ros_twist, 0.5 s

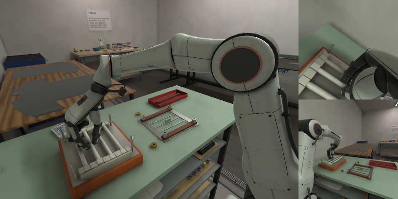R 561 271 85, 0 -3 -100, 3 100 -3, 7, tips 22 51 177, 34 79 178, 10 79 178, -14 61 79, -31 59 72. Base. Camera 57 355 468, 73 -53 -42, -60 -80 -2

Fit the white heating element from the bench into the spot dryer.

twist: {linear: {x: 0.000, y: 0.000, z: -0.009}, angular: {x: 0.00, y: 0.00, z: 0.00}}
gripper: {position: 0.000}
thumb: {thumb_x: 0.000, thumb_y: -0.008, thumb_z: 0.002}
index: {index_x: 0.001, index_y: 0.005, index_z: 0.001}
middle: {middle_x: 0.000, middle_y: 0.004, middle_z: 0.002}
ring: {ring_x: 0.000, ring_y: 0.000, ring_z: 0.000}
little: {little_x: 0.000, little_y: 0.000, little_z: 0.000}
cmd_vel: {linear: {x: 0.000, y: 0.000}, angular: {z: 0.000}}
